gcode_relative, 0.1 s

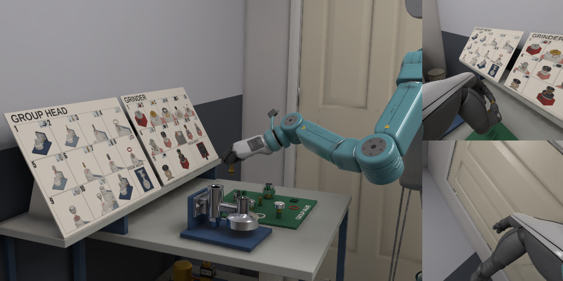R 311 -463 362, 94 33 -1, 32 -89 32, 96, tips 15 -12 123, 21 106 124, 4 106 125. L 519 448 159, 74 -19 -64, -25 -97 0, 0, tips 18 -36 106, 19 -54 108, 7 -44 68. Base. Camera -304 1555 485, 62 -76 -19, -78 -63 1

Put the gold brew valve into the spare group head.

T2 G91 G1 X-8.7 Y21.7 Z5.4 A0.0 B0.0 C1.8 S0.0
